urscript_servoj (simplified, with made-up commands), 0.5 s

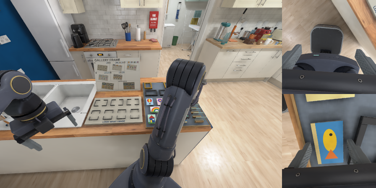R joints 48 8 -42 111 7 44 -134, 85 -565 29, 0 0 -100, 67 -74 0, 72. L joints -48 24 -5 79 -12 91 44, 378 -6 281, 0 0 -100, 0 -100 0, 110. Torso joints 535. Base. Head -50 42. Camera 25 -66 645, 48 -57 -67, -77 -64 0
right: servoj([0.8321, 0.1342, -0.7251, 1.9294, 0.1144, 0.7623, -2.3402])
right: rq_move(88)
left: servoj([-0.8322, 0.4177, -0.0900, 1.3826, -0.2181, 1.5848, 0.7692])
left: rq_move(0)
set_torso([0.535])
set_base([0.000, 0.000, 0.0000])
set_head([-0.8731, 0.7359])

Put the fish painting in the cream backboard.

right: servoj([0.8338, 0.1399, -0.7237, 1.9288, 0.1182, 0.7587, -2.3419])
right: rq_move(139)
set_base([0.000, 0.000, 0.0001])
set_head([-0.8717, 0.7359])
